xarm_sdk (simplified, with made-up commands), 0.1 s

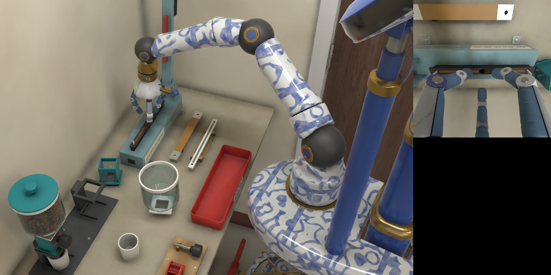R 644 -17 908, 8 3 -100, 33 94 5, 40, tips 0 -28 147, 24 14 147, -24 14 147. Base. Camera -165 931 2022, 37 -60 -71, -85 -52 -1
arm.set_servo_cartesian([643.6, -16.9, 908.1, 177.1, 3.7, 160.8])
arm.set_gripper_position(241)
arm.move_thumb(0.0, -28.2, 147.0)
arm.move_index(24.4, 14.0, 146.6)
arm.move_middle(-24.2, 14.1, 146.9)
base.move(0.0, 0.0, 0.0)

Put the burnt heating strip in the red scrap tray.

arm.set_servo_cartesian([642.4, -16.6, 883.8, 177.1, 3.7, 160.6])
arm.move_thumb(0.0, -28.4, 147.3)
arm.move_index(24.3, 14.6, 146.9)
arm.move_middle(-24.5, 14.4, 147.0)
base.move(-0.1, 0.1, 0.0)
